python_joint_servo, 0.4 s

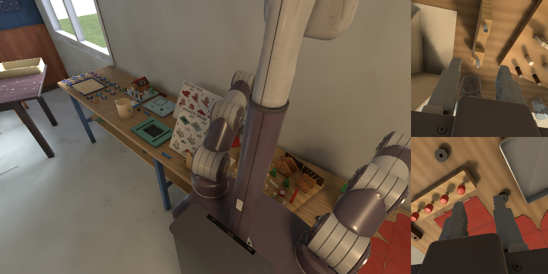R joints 8 59 13 81 1 29 -77, 512 -246 148, -2 1 -100, 93 -37 -2, 34. L joints 14 47 16 82 1 35 -14, 502 297 211, -1 -1 -100, 1 -100 1, 44. Torso joints 920. Base. Camera -293 -94 993, 57 49 -65, 65 -76 0
right.servo_j([0.133, 1.022, 0.218, 1.408, 0.017, 0.507, -1.344])
right.gripper.move(0.034)
left.servo_j([0.242, 0.824, 0.284, 1.436, 0.010, 0.610, -0.241])
left.gripper.move(0.044)
torso.move(0.920)
base.move(0.000, 0.000, 0.000)

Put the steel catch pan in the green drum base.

right.servo_j([0.176, 1.363, 0.103, 1.017, 0.004, 0.658, -1.721])
right.gripper.move(0.030)
left.servo_j([0.244, 0.851, 0.295, 1.423, 0.004, 0.577, -0.238])
